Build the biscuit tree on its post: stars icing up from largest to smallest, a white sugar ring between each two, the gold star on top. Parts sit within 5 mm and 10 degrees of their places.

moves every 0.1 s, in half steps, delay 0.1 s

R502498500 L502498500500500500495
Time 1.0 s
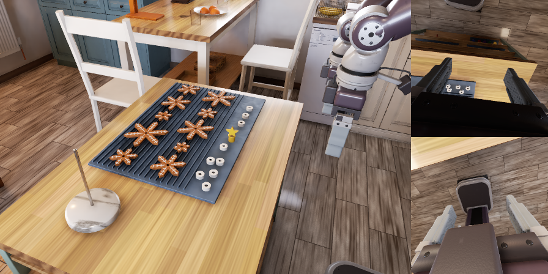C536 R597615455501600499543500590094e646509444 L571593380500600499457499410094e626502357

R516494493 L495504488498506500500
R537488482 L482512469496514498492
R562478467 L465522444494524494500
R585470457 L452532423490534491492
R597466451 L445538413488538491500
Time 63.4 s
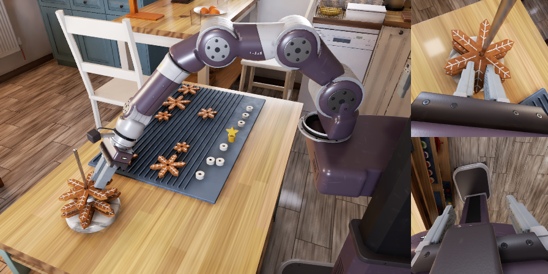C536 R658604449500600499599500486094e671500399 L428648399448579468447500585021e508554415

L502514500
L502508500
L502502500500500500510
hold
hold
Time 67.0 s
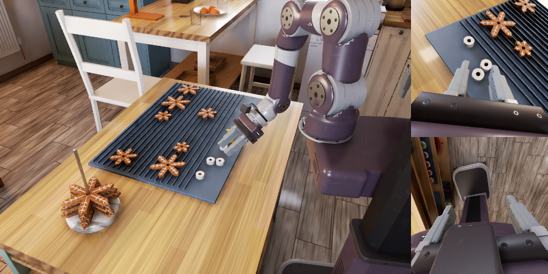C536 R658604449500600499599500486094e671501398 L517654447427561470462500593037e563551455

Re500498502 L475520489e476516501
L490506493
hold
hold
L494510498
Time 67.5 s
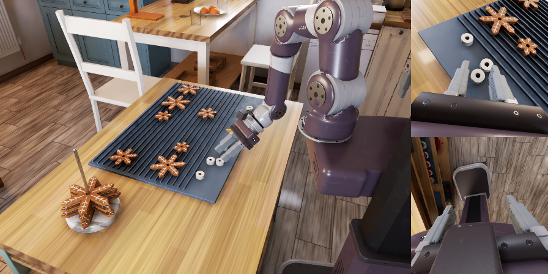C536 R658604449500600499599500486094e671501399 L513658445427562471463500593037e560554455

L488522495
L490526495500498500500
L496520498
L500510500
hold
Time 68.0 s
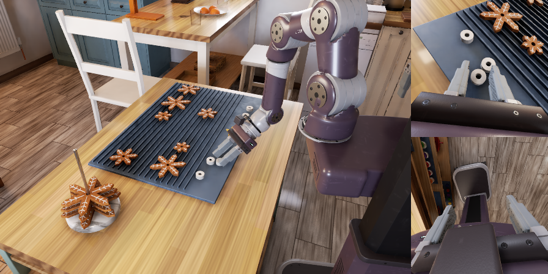C536 R658604449500600499599500486094e671501399 L511663445427562470462500592037e557559456

hold
L502498498500500500488
hold
hold
hold
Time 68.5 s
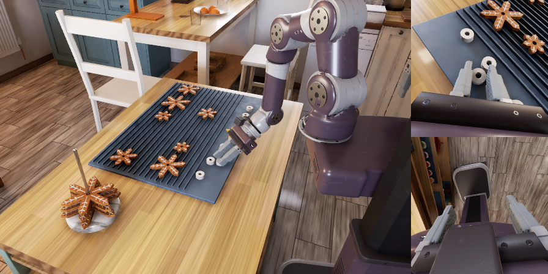C536 R658604449500600499599500486094e671501399 L512663445427562470462500592028e558559456

L500500500500500500496
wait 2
L498474498
L492448496
L473428482
L450422469500496502500
L432422458500494502500
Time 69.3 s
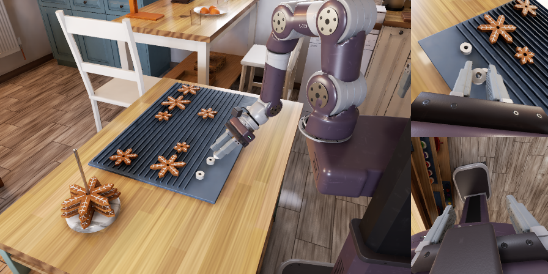C536 R658604449500600499599500486094e671501399 L506650442428562470461500592027e555546449

L424428456500494502500
L420430454498494502500
L420428454498494502500
L420428454498494502500
L420428454500494502500
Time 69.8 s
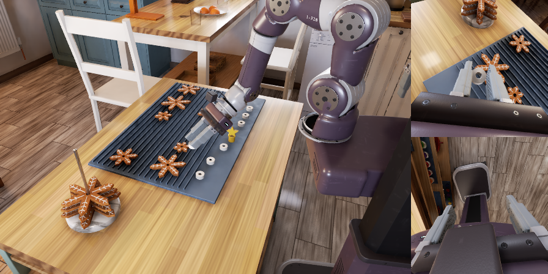C536 R658604449500600499599500486094e671501399 L486632431429562466457500590027e548533434

L420428454500494502500
L422428454
L420430454498496500500
L418432453500494500500
L414438453500494502500
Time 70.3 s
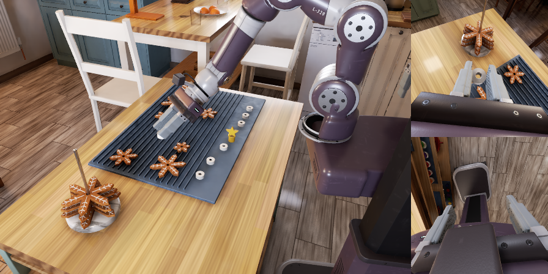C536 R658604449500600499599500486094e671501399 L465615419431562463453500588027e544524425

L413448451500494502500
L409458449
L405466447500496502500
L403478445500496502500
L405488447500496502500
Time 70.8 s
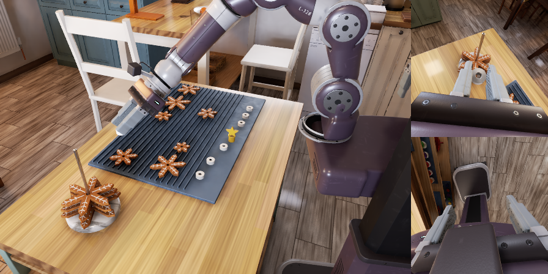C536 R658604449500600499599500486094e671501399 L441605406433562460449500586027e532525420

L422494456500496502500
L444494467
L469496482
hold
hold
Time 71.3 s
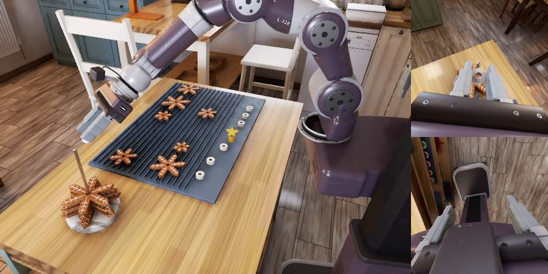C536 R658604449500600499599500486094e671501399 L427605398433562459447499585027e523529417

hold
L490500493
L479502487
L473504482
L473506484
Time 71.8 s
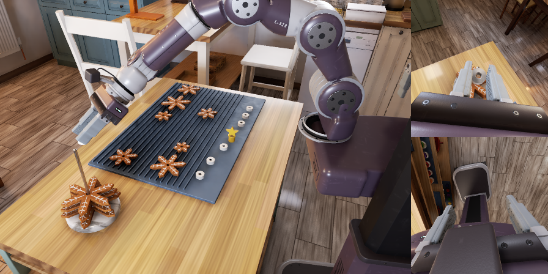C536 R658604449500600499599500486094e671501399 L424606396433562459447500585027e520531416

L479508487
L485510489
L492512496
L500516500
L502522502
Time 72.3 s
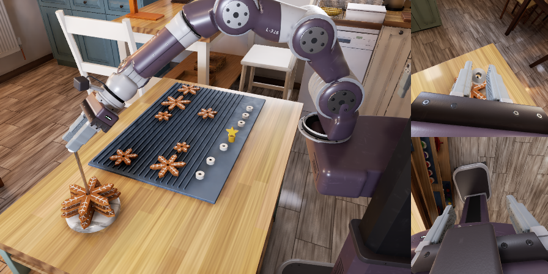C536 R658604449500600499599500486094e671501399 L420609394433562459447499585027e516535415

L502534500
L502550500
L502566500
L502582500
L502596500
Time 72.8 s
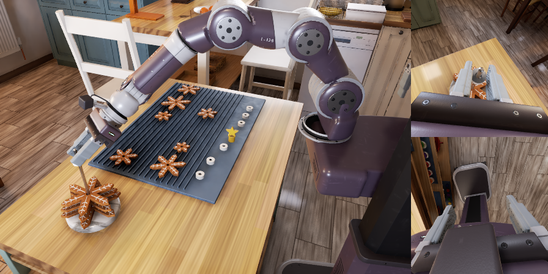C536 R658604449500600499599500486094e671501399 L420625394433562459447500585028e513545415

L504596500
L504588502
L502564502
L502542502
L502524500500500500500
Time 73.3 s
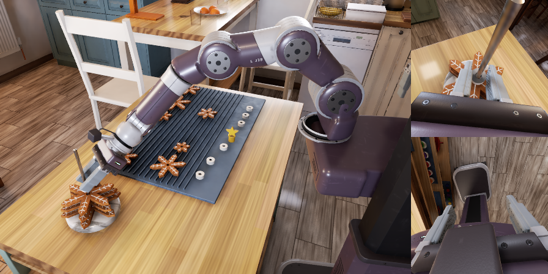C536 R658604449500600499599500486094e671501399 L420645394433562459447500585028e509561416

L502516500
L502510500
L502504500500500500510
hold
hold
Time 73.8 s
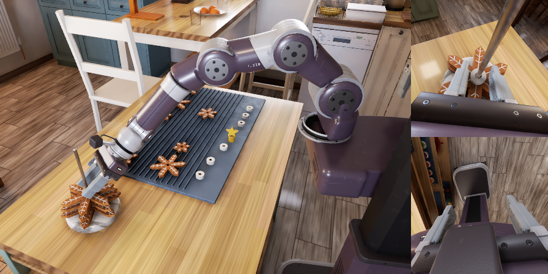C536 R658604449500600499599500486094e671501399 L420648394433562459447500585038e508563416

hold
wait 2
L517482511
L537466524
L560460545500502500500
L570468566498508500500
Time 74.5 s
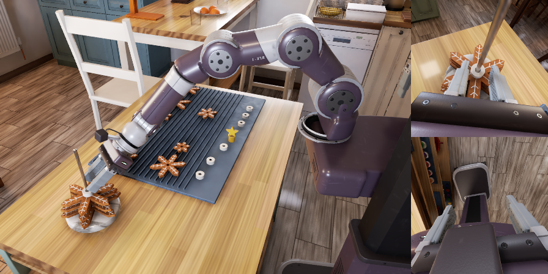C536 R658604449500600499599500486094e671501399 L426643399433562459448500585038e513556418

L563484590498516496500
L546500605498524494497
L538508612500530492500
L538510614500532492500
L538506616500532494500
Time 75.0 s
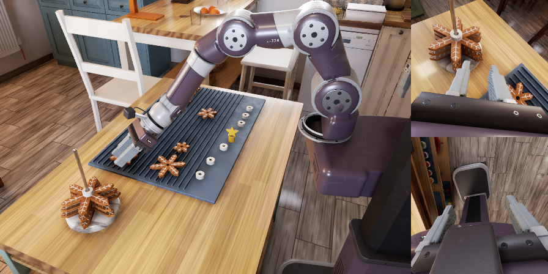C536 R658604449500600499599500486094e671501399 L439642425428565473467502594035e521550428

L538508616500530494500
L538506616500530494500
L540508616500532492500
L540508614500532492497
L538508614500532494500
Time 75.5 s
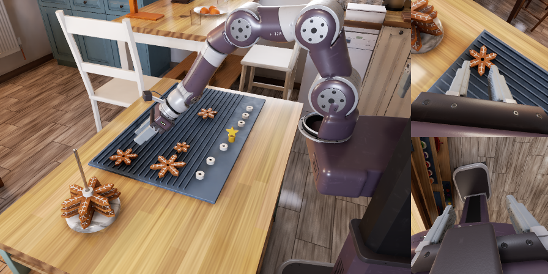C536 R658604449500600499599500486094e671501399 L448644454428569492493504600032e527549439

L540508616500532494500
L540506616500532492500
L540506616500532492500
L540506614500532494500
L540506614502532494500
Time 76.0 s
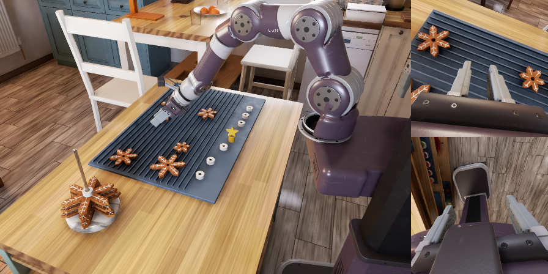C536 R658604449500600499599500486094e671501399 L458646484432573511521504598032e531550450

L542506614502534494500
L544506615500534492500
L544506617500532492500
L542506616500532494500
L542506614500532494500
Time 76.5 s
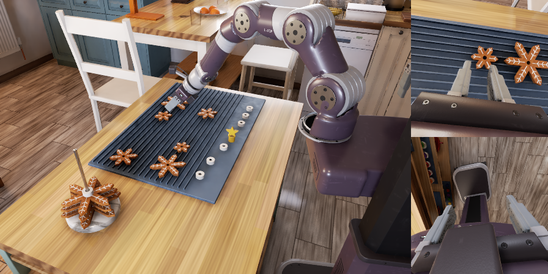C536 R658604449500600499599500486094e671501399 L469649513442577529547503588032e533553462

L540510610500532494500
L532516604502528494500
L514530575502520496500
L496536544
L491524520
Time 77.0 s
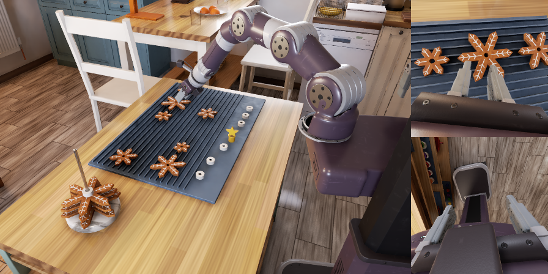C536 R658604450500600499599500486094e671501399 L474655535452579539563500577032e532561473

hold
hold
hold
hold
hold
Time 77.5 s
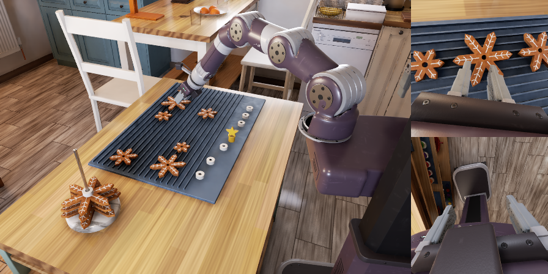C536 R658604449500600499599500486094e671501399 L473657536452579539564500577032e531562474

L500498498
L500498496
hold
hold
hold
L498512502500502500500
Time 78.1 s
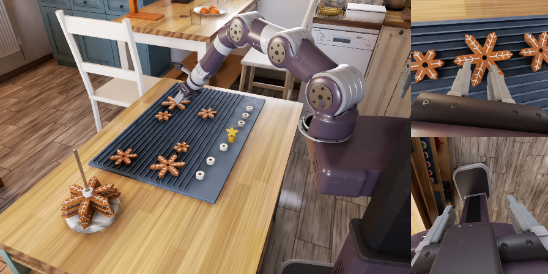C536 R658604449500600499599500486094e671501399 L473657536452579539564500577032e531563473

L496526504
L496530502
L498522502
L500510500
hold
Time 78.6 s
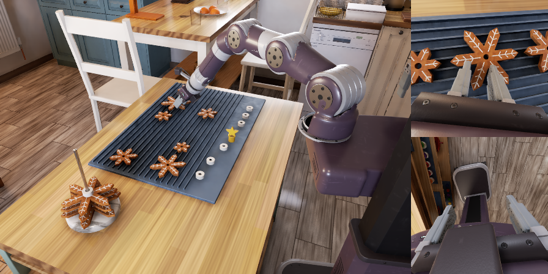C536 R658604449500600499599500486094e671501399 L472663537453579540564500577032e530569474

hold
L502496498500500500487
hold
hold
L502498498500500500496
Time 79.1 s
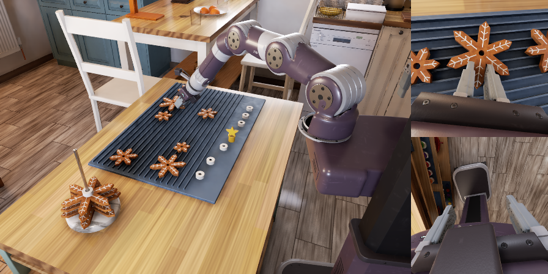C536 R658604449500600499599500486094e671501399 L472663537453579539564500577021e530569474

hold
hold
hold
hold
L500472494
L497446486500496500500
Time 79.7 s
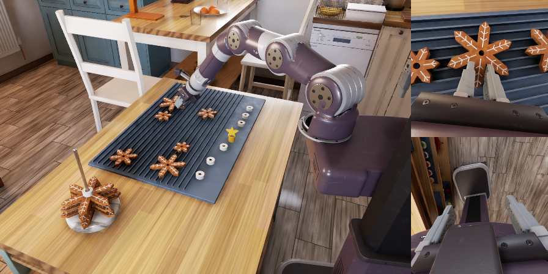C536 R658604449500600499599500486094e671501399 L472661536453579539564500577020e530567474

L484428459500488500500
L472430426500478500500
L463436404500472500500
L462444394500470500500
L460446392500468500500
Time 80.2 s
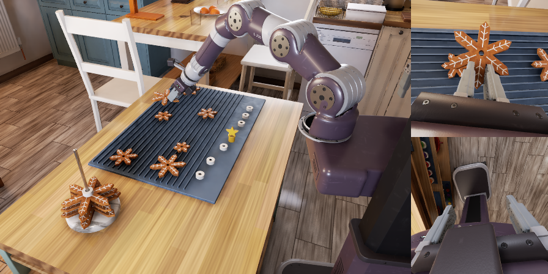C536 R658604449500600499599500486094e671501399 L465645519447579531549500587020e529550465

L460446392500468500500
L460446392498468500500
L460446392498466500500
L460446392500466500500
L460446392500468500500
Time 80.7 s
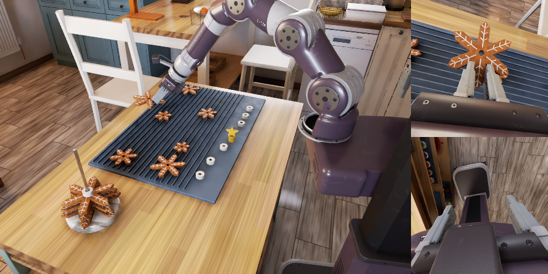C536 R658604449500600499599500486094e671501399 L454632492440579515523499597020e526537453

L462446392498468500500
L462446392498468502500
L462446392500466502500
L462446392500466500500
L462446394500468500500
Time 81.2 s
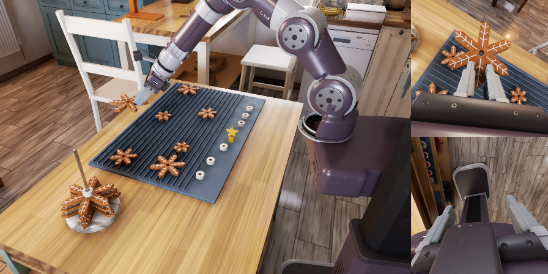C536 R658604449500600499599500486094e671501399 L443619465439579497495499600020e525528441

L462448394498468500500
L460452390498468500500
L460458388500468500500
L460466388500470500500
L460474388500470502500
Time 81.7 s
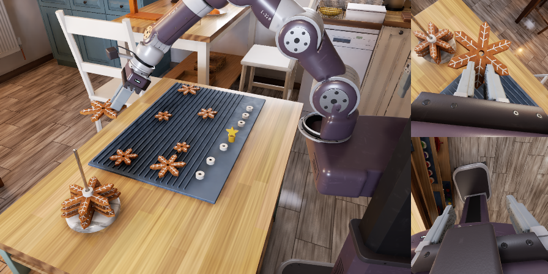C536 R658604449500600499599500486094e671501399 L432608437442579481468500595020e522525430

L460484388498470502500
L462488390498472502500
L467492406498478500500
L476496431500484500500
L488496463500492502500
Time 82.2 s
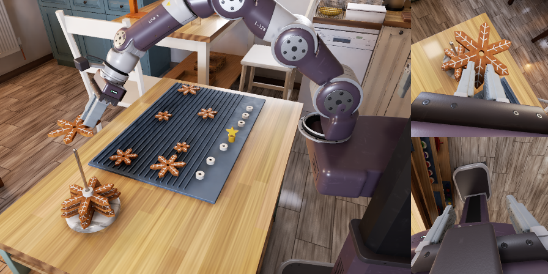C536 R658604449500600499599500486094e671501399 L423606412448579469448500586020e515530421

hold
hold
hold
L502498500
hold
L504498492
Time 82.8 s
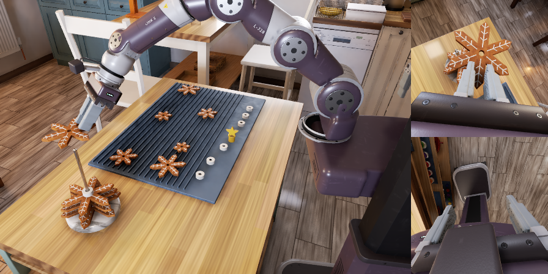C536 R658604449500600499599500486094e671501399 L423606410448579468448500585020e515530420

L511498483
L516500473
L518502469500498500500
L520504467
L518504469
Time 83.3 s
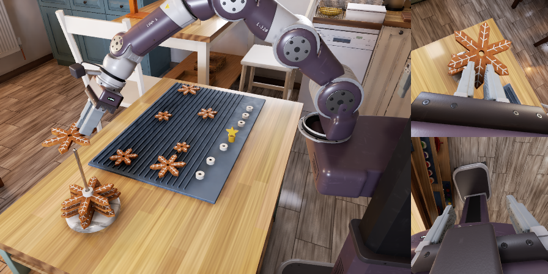C536 R658604449500600499599500486094e671501399 L425607404448579468447500585020e516528417

L517506475
L513506481
L509510488
L504514496
L502520500
